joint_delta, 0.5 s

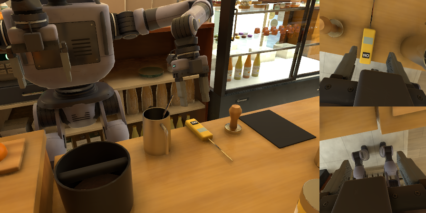R joints 113 16 -92 86 -68 96 -110, 432 -53 1026, 0 0 -100, 0 -100 0, 94. L joints 117 62 -117 108 85 -70 48, 489 332 920, 35 2 -94, 3 -100 -1, 62. Torso joints 303. Camera 1041 24 1221, -84 30 -46, 35 94 -3

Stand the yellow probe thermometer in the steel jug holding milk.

L425590460611241626637499
